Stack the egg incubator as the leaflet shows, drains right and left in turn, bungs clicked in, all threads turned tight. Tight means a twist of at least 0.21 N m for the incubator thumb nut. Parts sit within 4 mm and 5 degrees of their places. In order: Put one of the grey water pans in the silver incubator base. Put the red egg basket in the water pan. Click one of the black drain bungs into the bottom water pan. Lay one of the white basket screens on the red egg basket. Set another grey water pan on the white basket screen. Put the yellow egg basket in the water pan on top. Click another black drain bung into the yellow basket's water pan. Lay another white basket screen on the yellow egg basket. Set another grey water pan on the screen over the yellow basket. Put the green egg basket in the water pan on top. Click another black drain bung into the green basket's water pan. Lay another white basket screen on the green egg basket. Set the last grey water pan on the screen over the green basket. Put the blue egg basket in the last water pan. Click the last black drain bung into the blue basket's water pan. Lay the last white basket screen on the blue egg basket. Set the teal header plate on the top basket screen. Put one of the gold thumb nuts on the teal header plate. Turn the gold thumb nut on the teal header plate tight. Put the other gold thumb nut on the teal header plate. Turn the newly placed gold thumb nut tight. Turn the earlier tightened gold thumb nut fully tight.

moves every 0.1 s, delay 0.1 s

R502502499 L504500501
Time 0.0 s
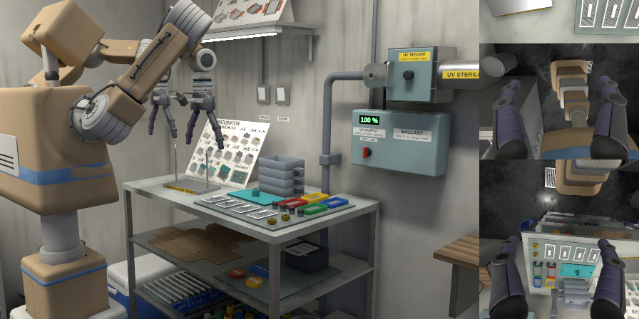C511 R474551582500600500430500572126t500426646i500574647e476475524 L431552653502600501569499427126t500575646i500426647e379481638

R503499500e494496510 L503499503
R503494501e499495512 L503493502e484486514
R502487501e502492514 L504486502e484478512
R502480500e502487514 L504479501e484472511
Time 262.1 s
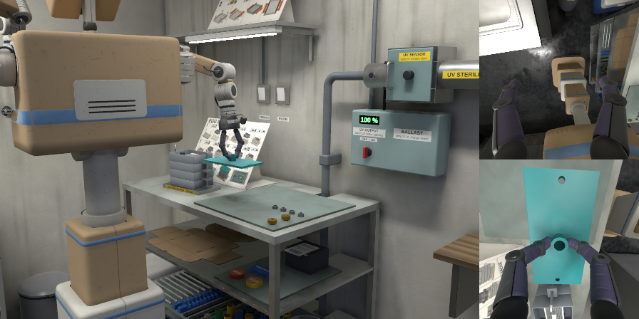C511 R490571668510599490428500431020t500482645i500519646e438478681 L314519636500600501581500558126t500575646i500426647e317442572

R468467526500497500500
R470476534
R473486541499498501500e474493484
R473493545500497501500e485498490
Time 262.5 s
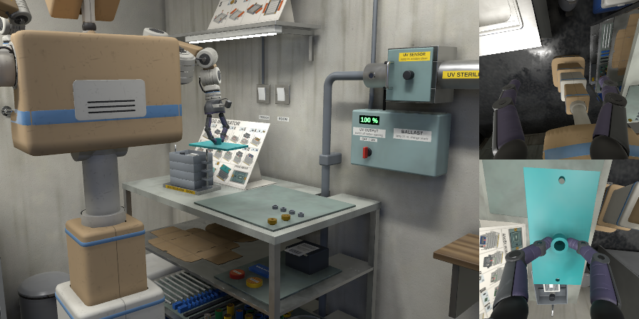C511 R478561680511599490430500429020t500482645i500519646e426471674 L314520635500600501581500558126t500575646i500426647e317442572

R473496546e491501495
R469497545501497500500e494501497
R465499541500497500500e499502500
R462500537
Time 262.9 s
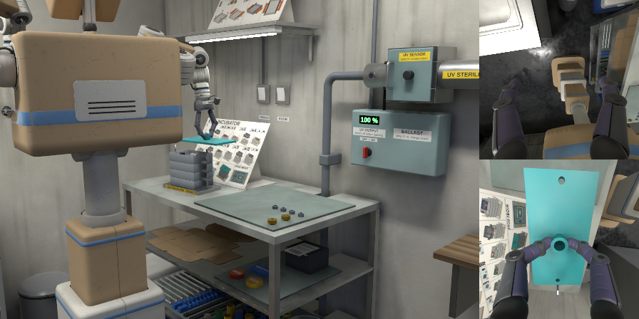C511 R464560702511599489433500426020t500482645i500519646e421469671 L314519636500600501581500558126t500575646i500426647e317442572

R461500534501498501500
R467505526501498501500
R477513516
R487515507
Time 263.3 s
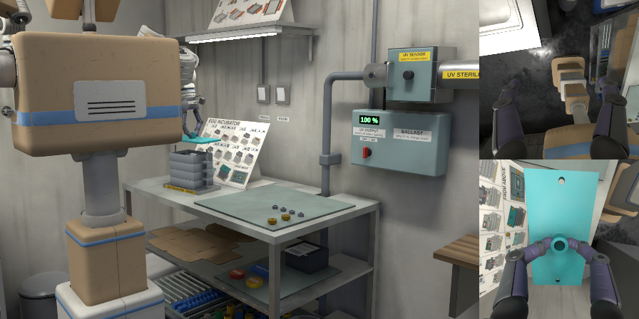C511 R450561714512599490435500424020t500482645i500519646e421470671 L314519636500600501581500558126t500575646i500426647e317442572

R496509501
hold
hold
hold
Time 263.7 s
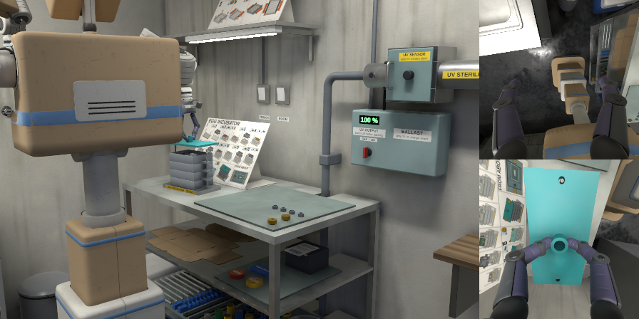C511 R448565717511599490434500425020t500482645i500519646e422473672 L314519636500600501581500558126t500575646i500426647e317442572

R503502493500499501500
R504504491
R503506492499499501500
R502507494
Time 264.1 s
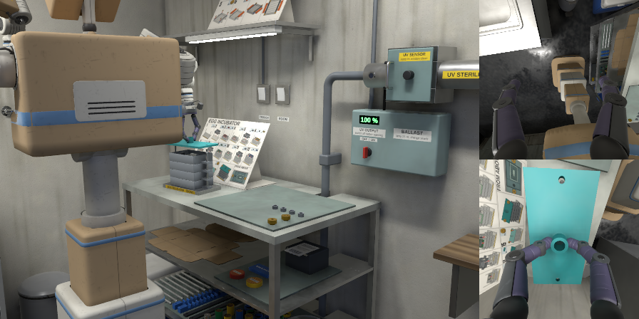C511 R449566715510599490435499424020t500482645i500519646e422473673 L314519636500600501581500558126t500575646i500426647e317442572

R501507495
R501507495
R500506496
R500505496
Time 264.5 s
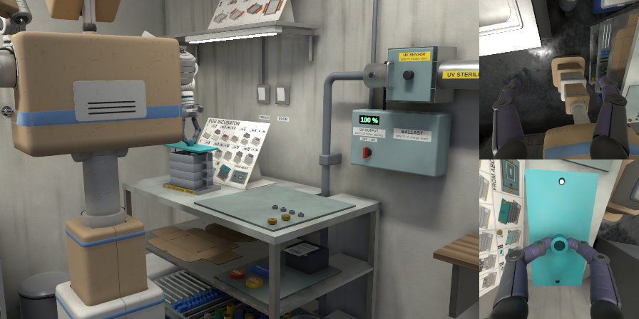C511 R449569715510599490435498424020t500482645i500519646e422475674 L314519636500600501581500558126t500575646i500426647e317442572

hold
R501501495
hold
hold
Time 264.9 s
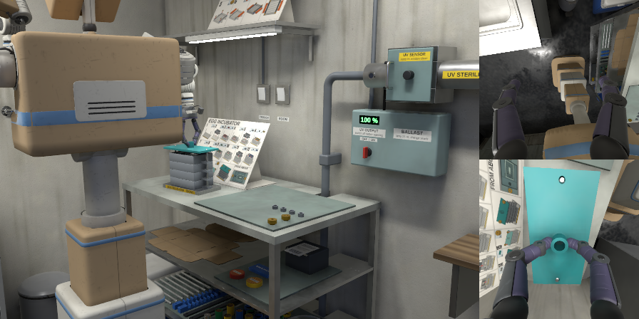C511 R449570715510599490435499424020t500482645i500519646e422476674 L314519636500600501581500558126t500575646i500426647e317442572

hold
hold
R500499496
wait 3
R500501496
R500503496500501501500
R500504495
R501505495
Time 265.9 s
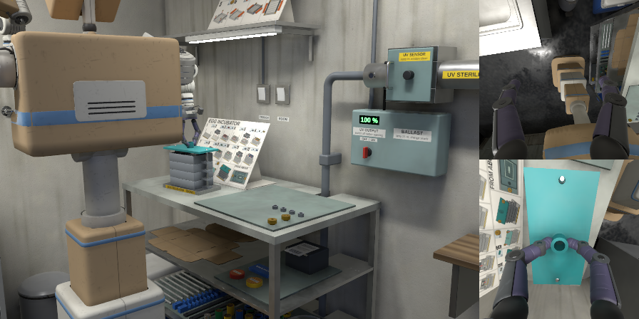C511 R449571715509599490434498424020t500482645i500519646e422476674 L314519636500600501581500558126t500575646i500426647e317442572

R501506495
R500508496
R500506496
hold
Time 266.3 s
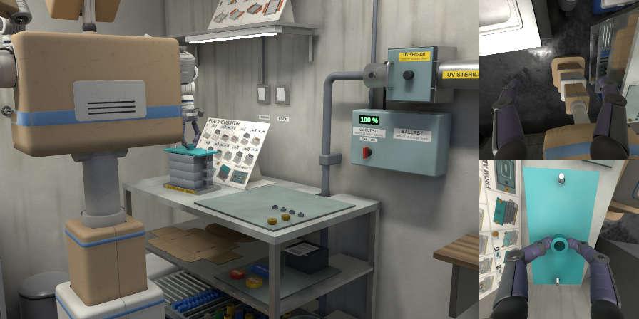C511 R449574715509599490434498425020t500482645i500519646e422478675 L314519636500600501581500558126t500575646i500426647e317442572

hold
R501501495t500519492i500471487
Rt500507498i500490497
Rt500499500i500501500
Rt500497500i500503500
Rt500495500i500505500
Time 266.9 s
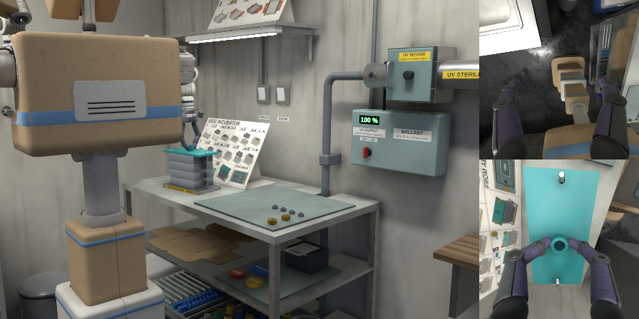C511 R449574715509599490434498425024t500480646i500521646e422478675 L314519636500600501581500558126t500575646i500426647e317442572

Rt500490500i500509500
hold
Ri500505500
Rt500499500
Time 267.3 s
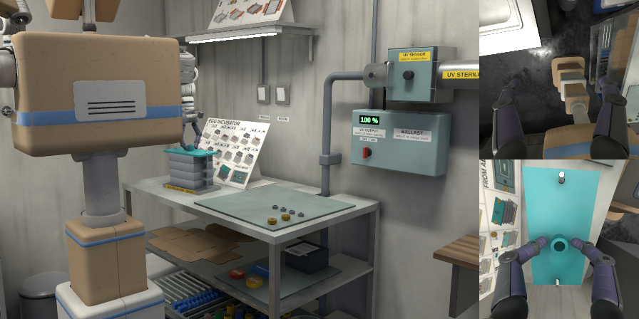C511 R449574715509599490434498425040t500471646i500528646e422478675 L314519636500600501581500558126t500575646i500426647e318442572

hold
R501498496
R502489495
R505479492
R515477483501499500500
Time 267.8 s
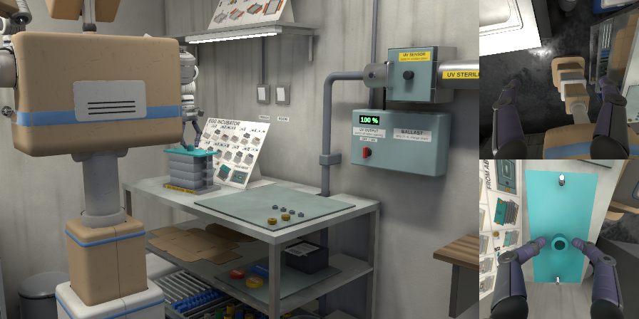C511 R450570715509599490434498425041t500471646i500529646e422475674 L314519636500600501581500558126t500575646i500426647e317442572

R527482474
R537491466501499501500
R541499463
R543505461500499501500
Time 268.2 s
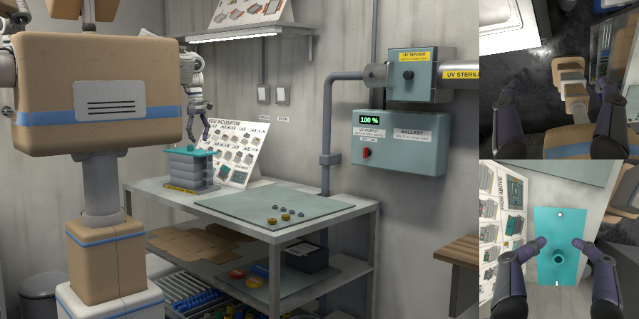C511 R463565703508599493435499424041t500471646i500529646e422473673 L314519635500600501581500558126t500575646i500426647e318442572

R543509460500498501500
R541511460
R540513460501499500500
R539514460501499501500e524512513
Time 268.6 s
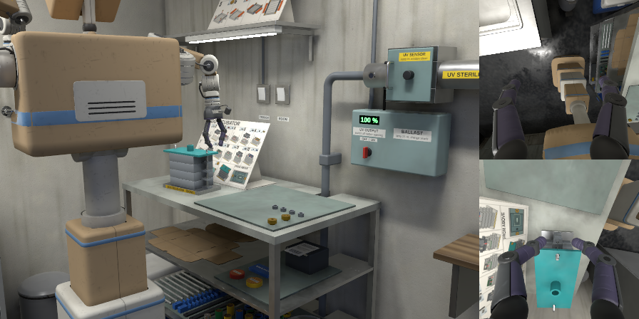C511 R480570688507600494437499423041t500471646i500529646e431477678 L314519636500600501581500558126t500575646i500426647e317442572

R540515460e529513513
R540516459501499501500
R540516460501498500500
R539515460501498500500
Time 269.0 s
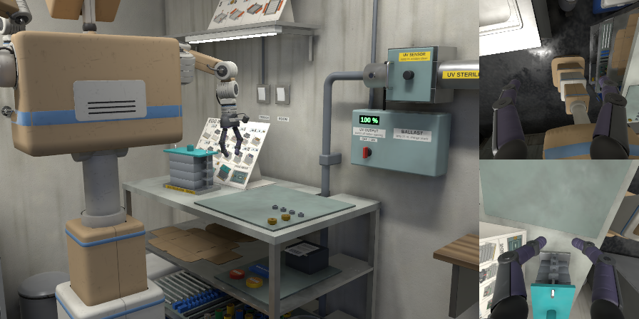C511 R496576672505600495438499421041t500471646i500529646e450482684 L314519636500600501581500558126t500575646i500426647e317442572

R537514460501499501500
R536515457501499501500
R534516455
R530516453501499501500
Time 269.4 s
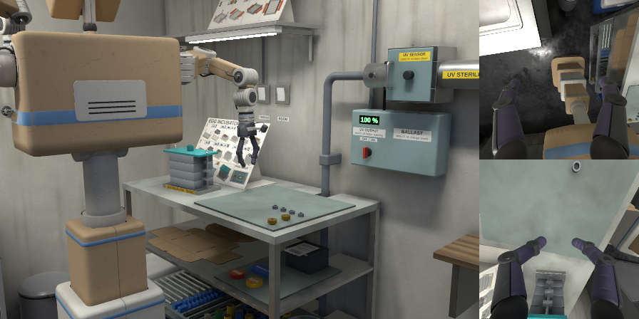C511 R509582658504600496440500420041t500471646i500529646e468487684 L314519636500600501581500558126t500575646i500426647e317442572

R527515451501499501500
R525515450501499501500
R522515450501499501500
R521515449
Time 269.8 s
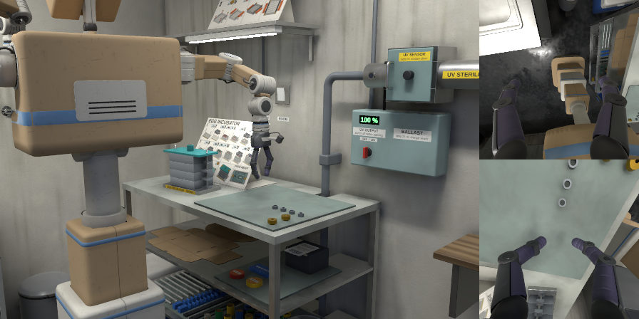C511 R522589636502600498441500419041t500471646i500529646e498495672 L314519636500600501581500558126t500575646i500426647e317442572

R520515449501499500500
R520516449501499501500
R521516449501499501500
R521516450500499501500
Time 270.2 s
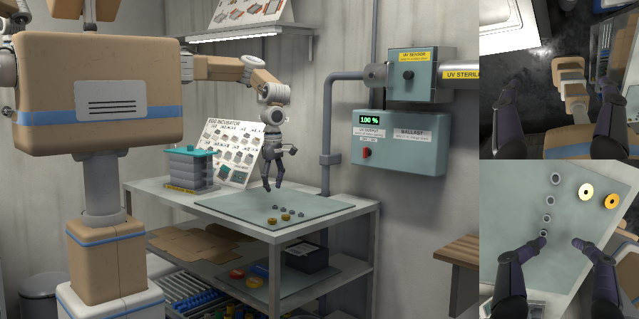C511 R530596616501600500442500418041t500471646i500529646e516499654 L314519635500600501581500558126t500575646i500426647e317442572

R519517453500499500500
R514520464500499500500
R509520477
R505514488
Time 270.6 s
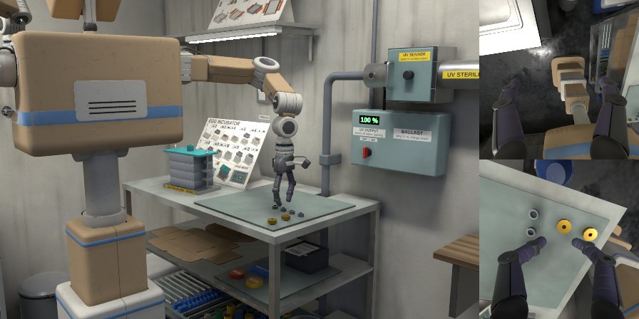C511 R536603600500600500443500418041t500471646i500529646e525502637 L314519635500600501581500558126t500575646i500426647e317442572

R502505496
hold
hold
R502509497
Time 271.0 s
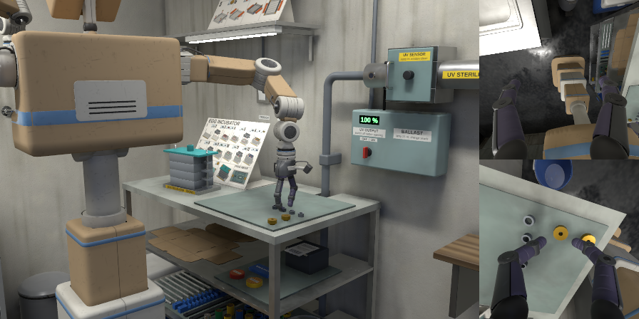C511 R536604600500600500443500418041t500471646i500529646e525503636 L314520636500600500581500558126t500575646i500426647e317442572

R502517495501500500500
R502520496
R502517498
R501510499
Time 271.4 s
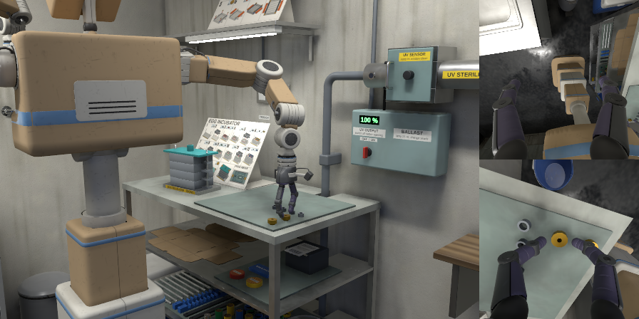C511 R537611599500600500443500418041t500471646i500529646e526505632 L314519635500600501581500558126t500575646i500426647e317442572

R500504499
hold
hold
Rt500504500i500495500
hold
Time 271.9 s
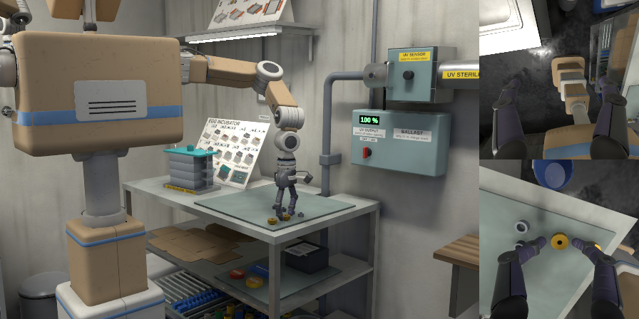C511 R537612599500600500443500418041t500471646i500529646e526506632 L314520636500600501581500558126t500575646i500426647e317442572

Rt500504500
Rt500504500i500495500
Rt500504500i500496500
Rt500504500i500496500
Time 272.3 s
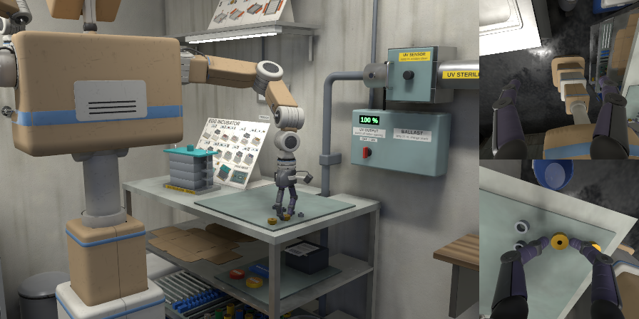C511 R537612599500600500443500418030t500476646i500523646e526506632 L314520636500600501581500558126t500575646i500426647e317442572

Rt500504500i500495500
Rt500504500i500501500
Rt500502500i500496499
Rt500507497i500487495
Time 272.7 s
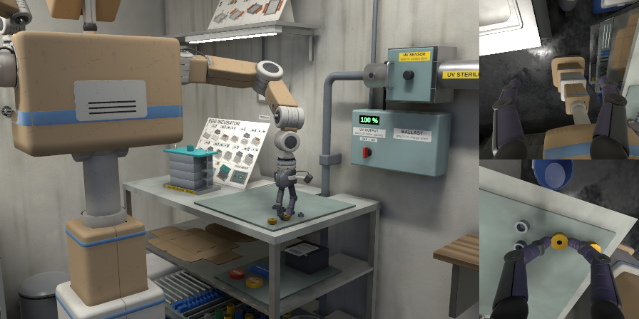C511 R537612599500600500443500418026t500480646i500522647e526506632 L314520636500600501581500558126t500575646i500426647e317442572

Rt500512495i500478492
Rt500514494i500477491
R501499499t500515495
R500490501
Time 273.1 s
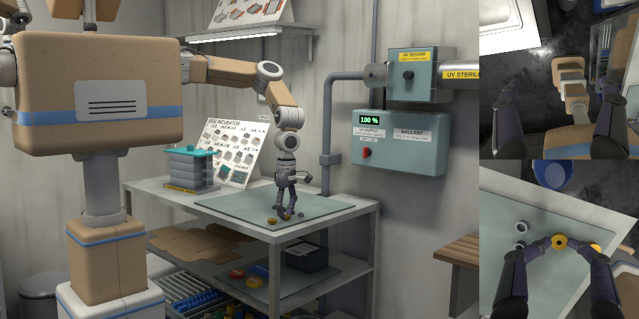C511 R537612599500600500443500418022t500480645i500519646e526506632 L314520636500600501581500558126t500575646i500426647e317442572

R498480505
R492475518500501500500
R486475532
R482479543
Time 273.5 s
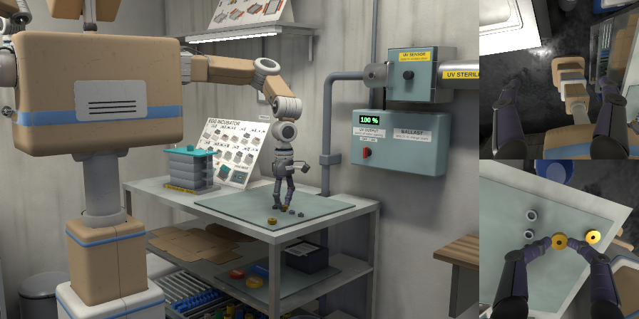C511 R533602607501600500443500418022t500481646i500519646e522501643 L314519635500600501581500558126t500575646i500426647e317442572

R480482547500501501500
R479483547501502501500
R479484547
R478483548501501500500
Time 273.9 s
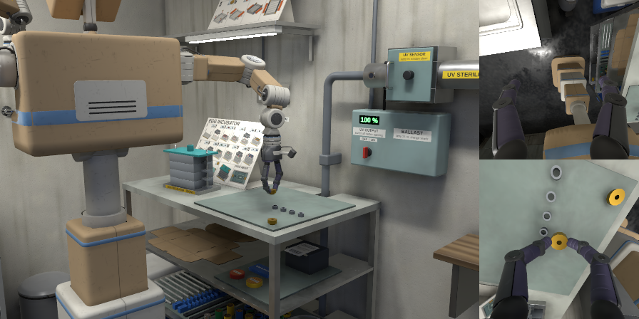C511 R525595627500600500441500419022t500481646i500519646e509497663 L314520636500600501581500558126t500575646i500426647e317442572

R478483548500501500500
R478483547e433486543
R477483547501501501500e430486537
R474483545501502501500e431484528
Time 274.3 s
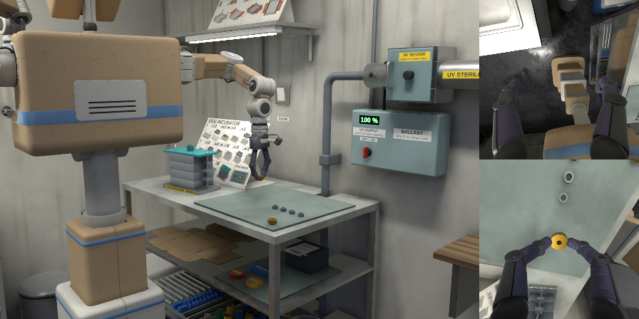C511 R515587648501600500440500420022t500481646i500519646e487492678 L314519636500600501581500558126t500575646i500426647e317442572

R472483543
R469482541
R466482539500501501500
R464482537
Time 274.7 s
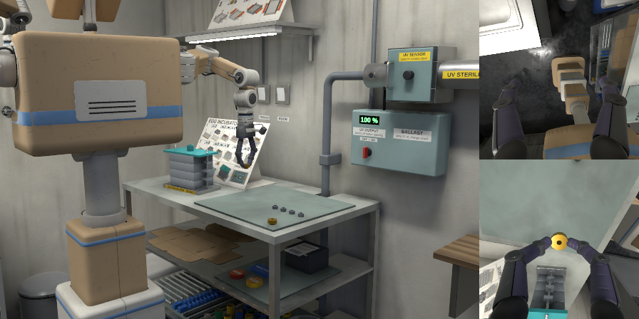C511 R502580666500600500438500421022t500481646i500519646e464484684 L314520636500600501581500558126t500575646i500426647e317442572

R463482535501501500500
R462483535501501500500
R462483535
R462482536500501501500
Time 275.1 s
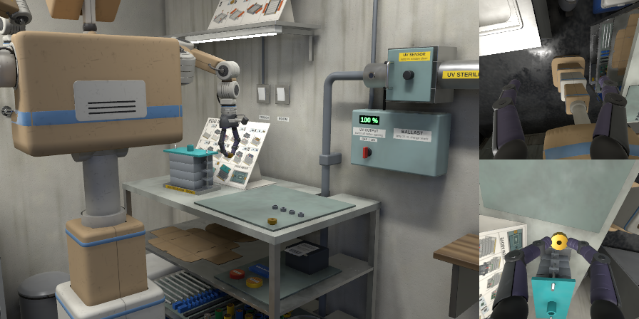C511 R486573682501600501437501422022t500481646i500519646e442477682 L314519636500600501581500558126t500575646i500426647e317442572

R463482534
R462482535500501500500
R464485533500501500500
R471494526501501500500
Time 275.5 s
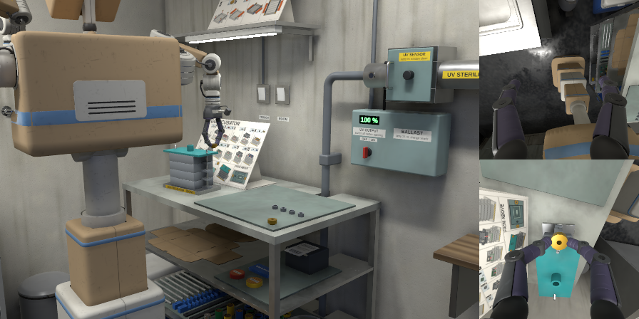C511 R470566697501600500436500423022t500481646i500519646e428472675 L314519636500600501581500558126t500575646i500426647e317442572

R480503517501501501500
R490506507
hold
hold
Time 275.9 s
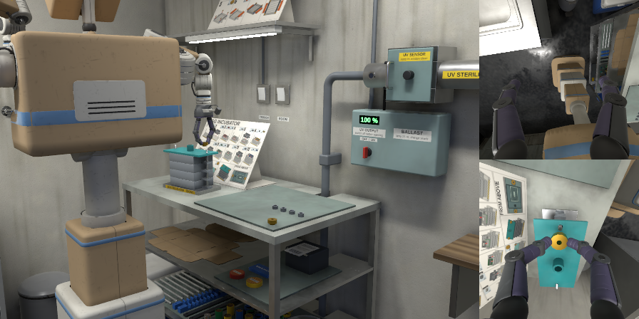C511 R464567703500600500435500424022t500481646i500519646e425473674 L314519636500600501581500558126t500575646i500426647e317442572

hold
R501499497
hold
R502499497
R503499497
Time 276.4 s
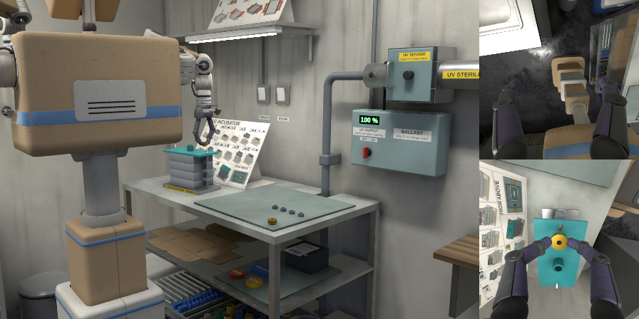C511 R464567703500600501435500424022t500481646i500519646e425473674 L314519636500600501581500558126t500575646i500426647e317442572

hold
hold
hold
R505502492
R508504488
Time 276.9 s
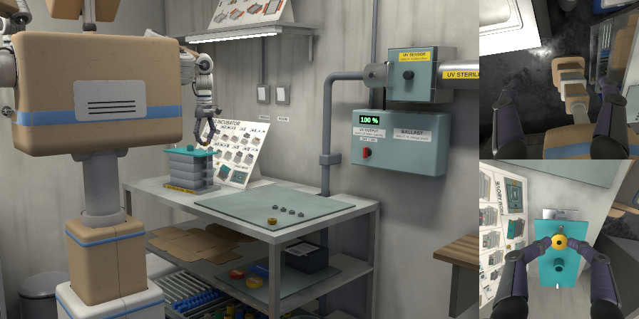C511 R465567702500600501435500424022t500481646i500519646e426473675 L314519636500600501581500558126t500575646i500426647e317442572

R507505489
R503504494
R501504497
R501504497
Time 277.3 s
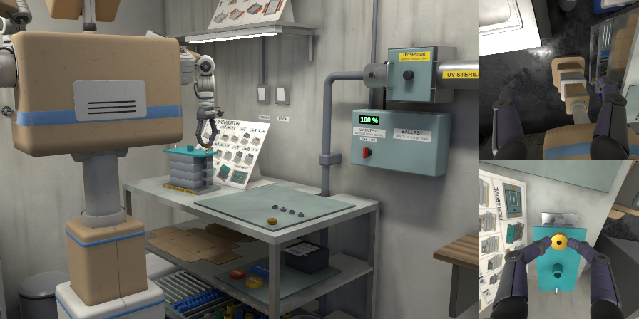C511 R467569700500600501435500424022t500481646i500519646e426474676 L314519636500600501581500558126t500575646i500426647e317442572

R501504497
R501504497
hold
Rt500515494i500480493
